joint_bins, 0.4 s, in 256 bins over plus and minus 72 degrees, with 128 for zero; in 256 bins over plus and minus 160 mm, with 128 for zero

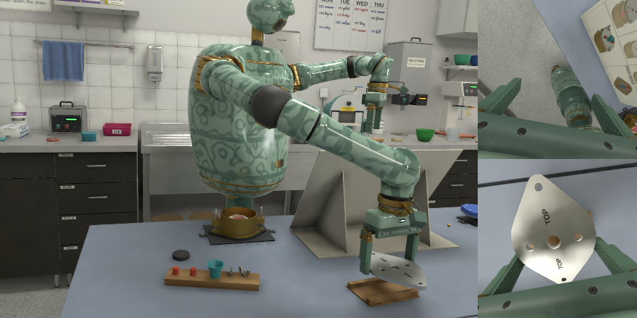R joints 83 37 -105 60 -109 78 -140, 560 -322 67, 1 1 -100, -62 -78 -1, 109. L joints 114 56 -103 121 136 -107 97, 384 240 296, 0 0 -100, 0 -100 0, 110. Torso joints 426. Base. Camera 665 -1148 443, -50 84 -20, 86 51 4

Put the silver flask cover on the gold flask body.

141 133 126 139 127 139 128 212 128 128 128 128 128 128 128 255 128 128 128 128
